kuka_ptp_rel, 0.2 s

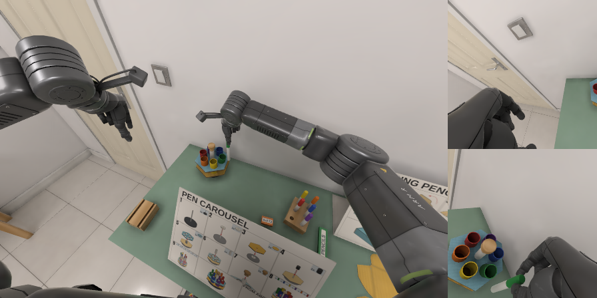R joints 77 9 -77 77 48 -80 53, 556 34 239, -8 -7 -99, 97 22 -9, 4, tips 15 33 124, 16 58 126, 7 45 63, -10 43 56, -22 41 51. L joints 104 68 -80 128 71 -100 80, 398 303 400, 0 0 -100, -90 -43 0, 26, tips 15 -19 124, 15 -75 126, 7 -43 74, -10 -40 66, -22 -39 59. Torso joints 397. Base. Head 5 46. Camera 73 9 690, 69 6 -72, 9 -100 0

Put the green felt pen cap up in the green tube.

R: PTP_REL {A1 -0.24, A2 -3.82, A3 -0.37, A4 -3.88, A5 -4.56, A6 -0.11, A7 7.32}
R: GRIP(0.0)
L: PTP_REL {A1 0.03, A2 -0.16, A3 0.00, A4 0.00, A5 0.01, A6 -0.11, A7 0.12}
L: GRIP(25.8)
